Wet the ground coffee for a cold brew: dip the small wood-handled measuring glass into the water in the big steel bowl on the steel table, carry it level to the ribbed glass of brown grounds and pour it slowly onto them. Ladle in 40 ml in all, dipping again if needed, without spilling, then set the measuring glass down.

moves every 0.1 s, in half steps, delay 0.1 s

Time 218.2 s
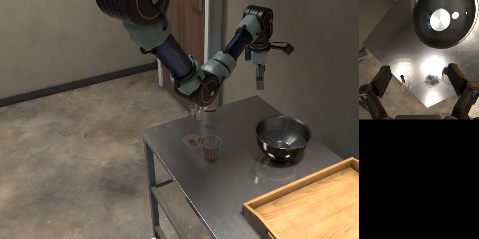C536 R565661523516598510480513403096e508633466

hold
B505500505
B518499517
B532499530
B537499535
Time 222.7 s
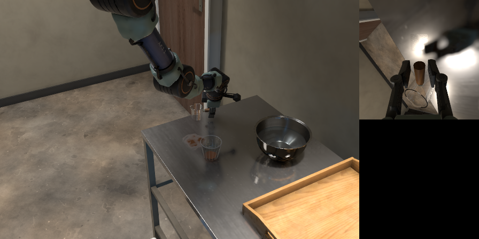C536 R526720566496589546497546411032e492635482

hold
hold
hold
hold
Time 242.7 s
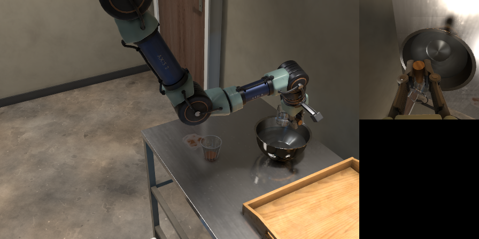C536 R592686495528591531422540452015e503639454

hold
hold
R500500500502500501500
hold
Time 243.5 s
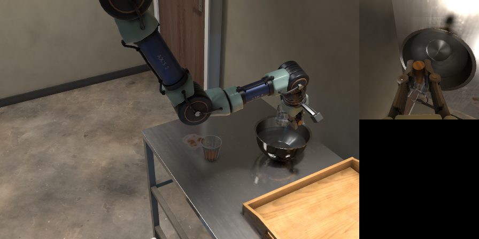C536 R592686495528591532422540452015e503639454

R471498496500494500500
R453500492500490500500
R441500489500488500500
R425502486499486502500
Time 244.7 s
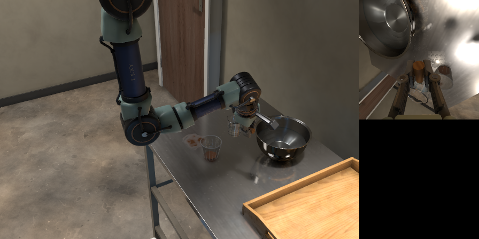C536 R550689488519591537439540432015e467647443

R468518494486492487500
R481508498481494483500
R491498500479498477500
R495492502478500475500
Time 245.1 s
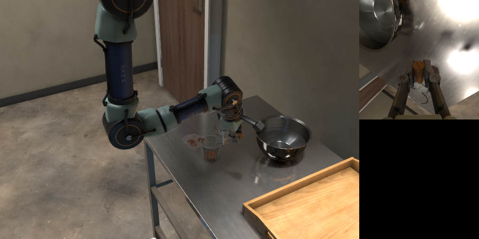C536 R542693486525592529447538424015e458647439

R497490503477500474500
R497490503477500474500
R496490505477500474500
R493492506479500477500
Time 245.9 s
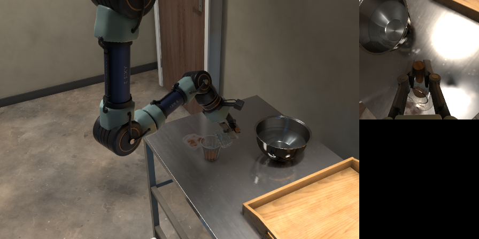C536 R540690488556583500459528413015e456646431

hold
R500500500500500500500
hold
hold
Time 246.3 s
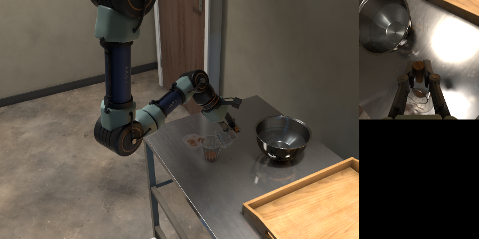C536 R540690488558581499460527413015e457646431

R498500499499500497500
R497500501495500496500
R497500503493500492500
R496498505490500489500
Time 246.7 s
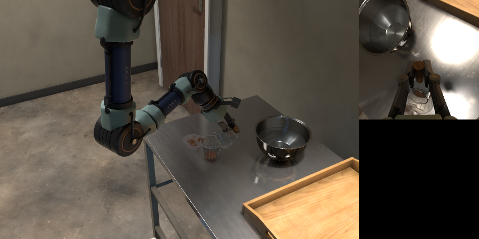C536 R539690488560580497460526412015e457646430

R493500506490500489500
R495500506490500489500
R496498505490500489500
R496498505493500492500
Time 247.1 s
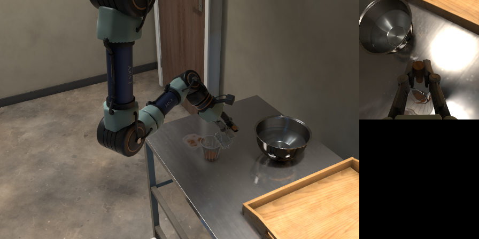C536 R538690490566574491462523410015e459646430

R497498503494500495500
R497498503495500496500
R497498501495500496500
R499498502495500496500
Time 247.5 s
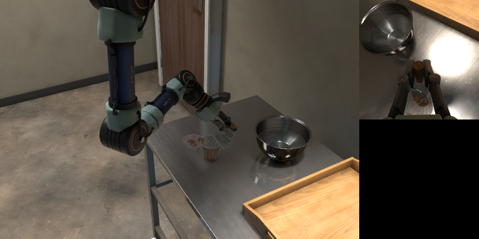C536 R538690490570570487463520409015e460646430

R498498504495500496500
R498498504497500497500
R497498501495500496500
R497498501495500496500
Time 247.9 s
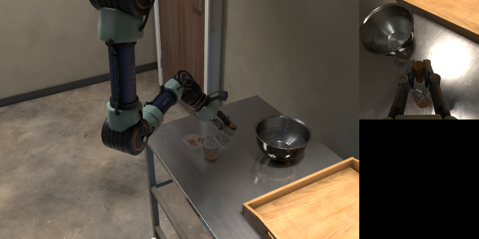C536 R537689491573567485464518408015e461646431

R497500503495500496500
R498498504496500494500
R498498504497500497500
R497498501497500497500
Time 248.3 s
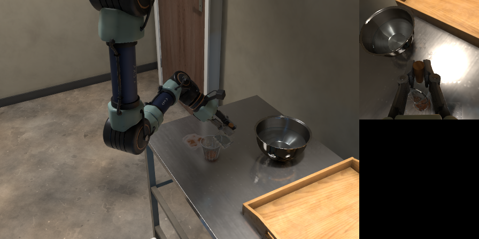C536 R537689491575564483465516408015e462647431

R497498501495500496500
R497500501495500496500
R498498504495500496500
R498498504495500496500
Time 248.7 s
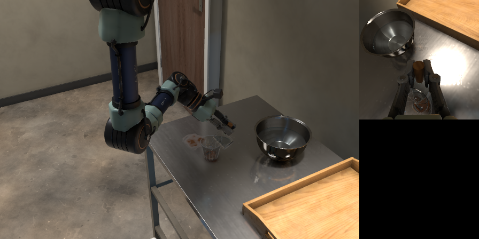C536 R536689492577561481465515407015e463647432

R497498503495500496500
R497498503496500494500
R497500503496500494500
R498500504495500496500
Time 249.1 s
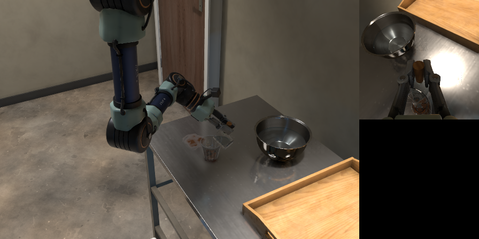C536 R535688492580557479466513407015e464647433

R497498503495500496500
R497496503495500496500
R497498503494500495500
R497498503494500493500
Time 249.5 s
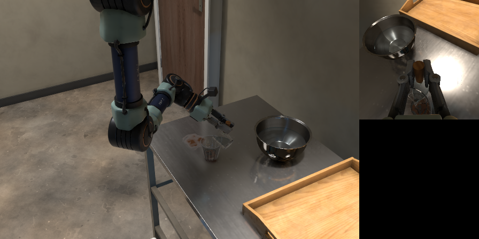C536 R535688493581554477466511406015e464647434

R497498503496500494500
R497498503495500496500
R498498505494500495500
R496498505494500493500
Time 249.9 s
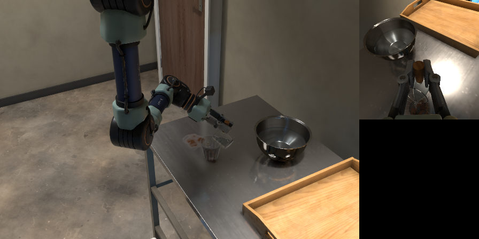C536 R534688493584549475467509406015e465647435

R496500505494500493500
R497498503494500495500
R496498505495500496500
R496498505496500494500
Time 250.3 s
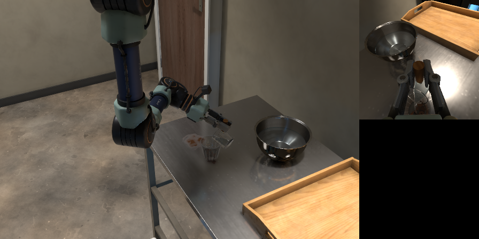C536 R533687494586544473467506406015e466647437

R495500506494500493500
R493500506494500495500
R493498506493500492500
R493498506493500492500
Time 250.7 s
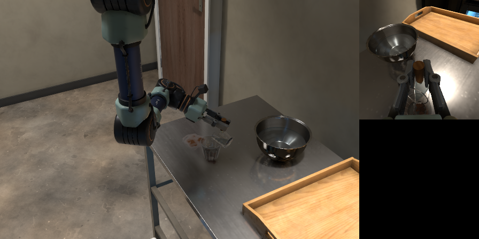C536 R532687496588538471468503405015e467647440

R492498507493500492500
R492498507493500492500
R492498507491500491500
R492498507491500491500
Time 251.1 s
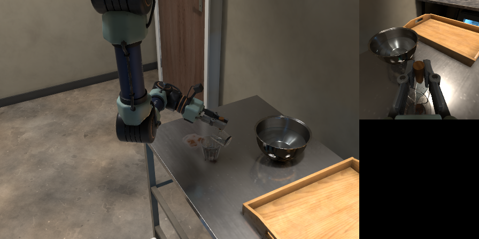C536 R530687497590531469468500405015e467647442

R492498507493500490500
R492498507493502492500
R492500507491500491500
R491500509491500491500
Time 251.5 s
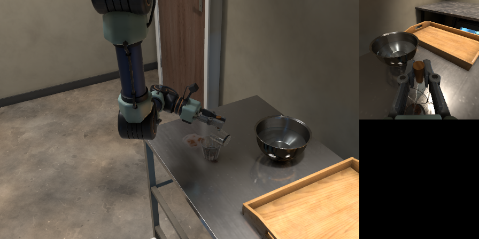C536 R528686499592523467467496406015e468647446

R490500507490500489500
R491498511490500489500
R489498510490500489500
R489500510490500489500
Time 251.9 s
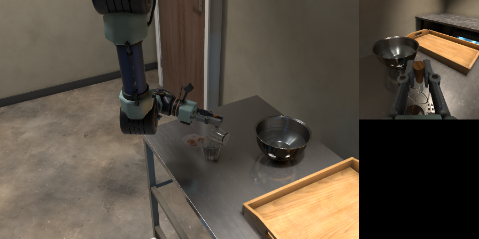C536 R526686501593512466467491406015e468647452

R491500511490500489500
R491498509491500491500
R493498506494502493500
R496500505495500496500
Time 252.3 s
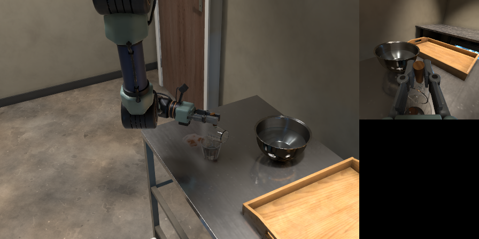C536 R524686503594502466466487407015e468646458

R498500504
R498500499498500499500
hold
hold
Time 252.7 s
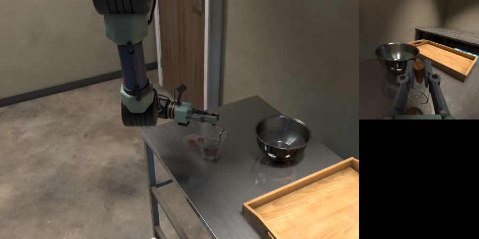C536 R523686503594500465466486407015e468646458

R506498496505500504500
R511496490510500511500
R516496483516500518500
R519494482521500523500
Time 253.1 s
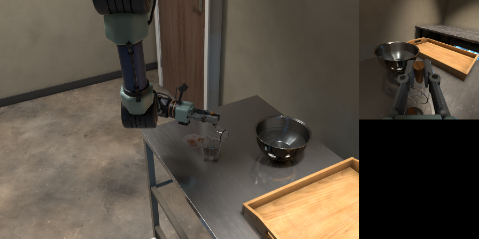C536 R525686502594507465466488407015e468647452

R522492486524498524500
R518490495524496524500
R509490515523494526500
R500492533523492526500
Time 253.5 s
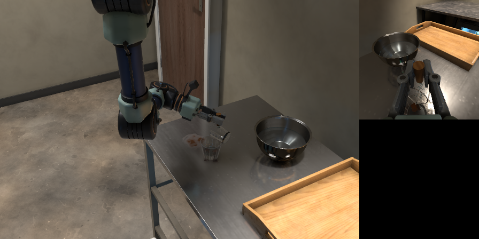C536 R529684500590531470469499405015e467647443

R498494543522488525500
R496498547522488525500
R497502551523488528500
R497506551523488528500
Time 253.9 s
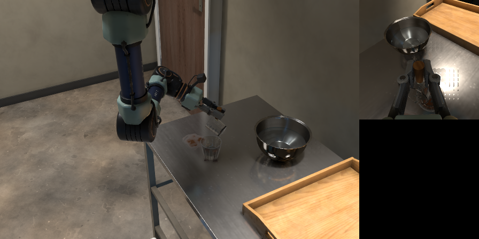C536 R529683510584552484476510404015e467647444

R497510549520486529500
R499512550520486529500
R500516553519488531500
R498518552519488531500
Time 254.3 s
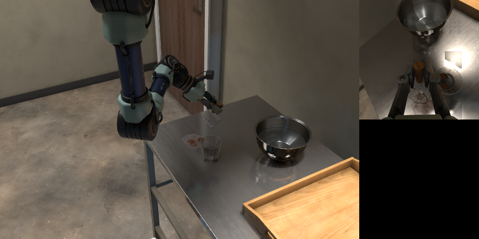C536 R528685519573568499481519404015e468647446

R500522553519488531500
R500524553517488530500
R499528555516486532500
R499532555516486533500
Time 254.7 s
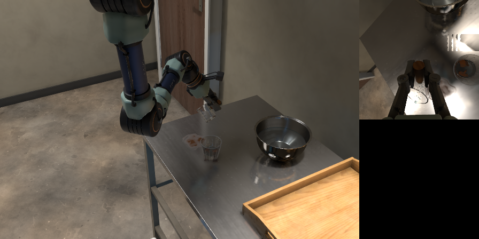C536 R528690531556582514484527405015e470647451

R500534553516488533500
R502538554516488533500
R500542553514488533500
R500544553512488532500
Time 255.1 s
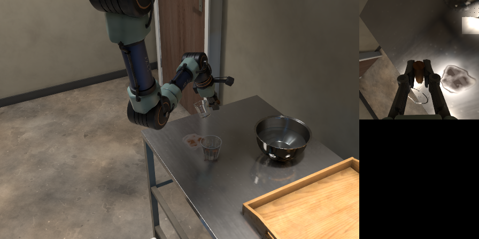C536 R529699544529591530485535408015e477645460

R500550553511488534500
R500554548511488534500
R500556539511490529500
R500552529508492521500
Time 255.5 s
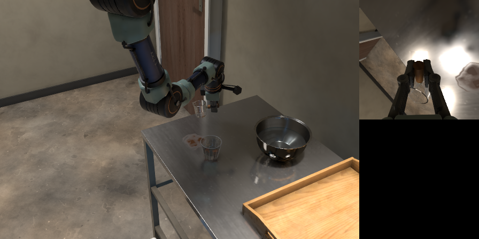C536 R529708554507592538484538409015e484642469

R499546513503496512500
R500536504501498507500
R498524499
R499514497
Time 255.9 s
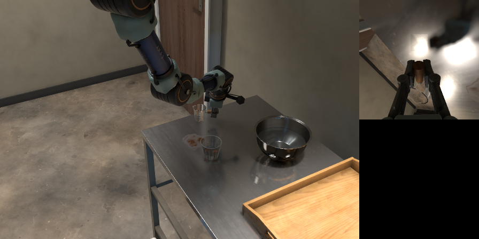C536 R529718559495591542483540410015e490638476

R498506499
hold
hold
hold
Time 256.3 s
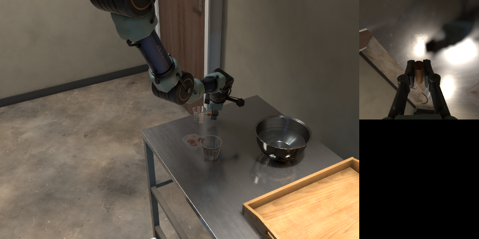C536 R529720559495591542483540410015e491638476

hold
R501502498
hold
hold
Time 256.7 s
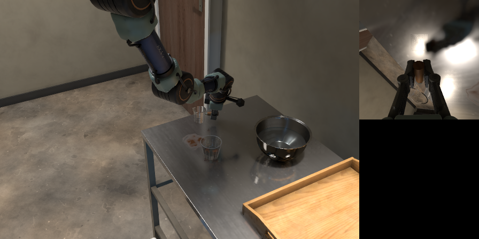C536 R529720559495591542483540410015e491638476

R498502499498500499533
hold
hold
hold
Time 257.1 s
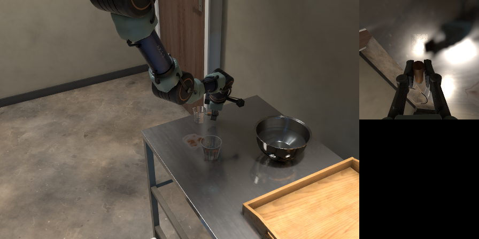C536 R529720558495591541483540410028e491638477

hold
hold
R501496498
R501486492
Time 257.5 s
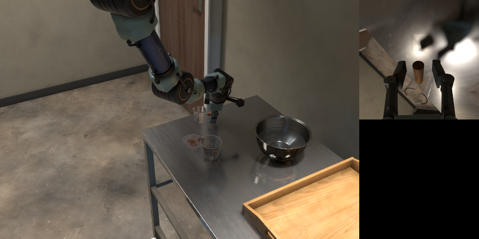C536 R529720558495591541483540410048e491638477

R502470486
R502456481
R503444479
R504432477
